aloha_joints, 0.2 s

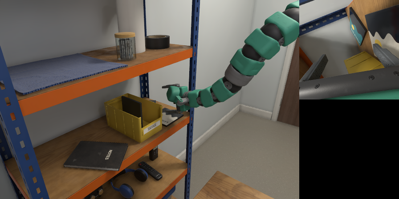R joints 1 21 -36 22 -108 16 95, 726 249 100, 96 0 -28, -28 13 -95, 110. Torso joints 393. Camera 120 1005 537, 63 -66 -41, -73 -68 -4
[0.019, 0.374, -0.624, 0.383, -1.881, 0.274, 1.664, 1.00, 0.393]

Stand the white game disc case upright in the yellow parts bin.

[0.038, 0.379, -0.620, 0.386, -1.968, 0.286, 1.704, 1.00, 0.393]
